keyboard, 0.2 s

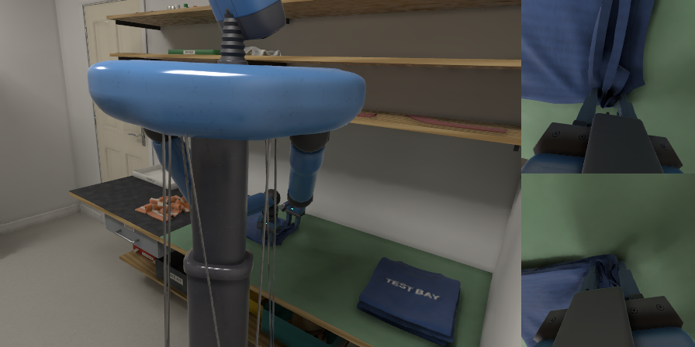R 190 738 1533, -3 99 15, 79 11 -60, 37. L 61 738 1363, -3 99 16, 79 12 -60, 37. Base. Camera 758, 1 30 96, 100 -4 0

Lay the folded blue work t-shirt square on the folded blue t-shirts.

R> a2 w1 x3 L> a2 w2 x3
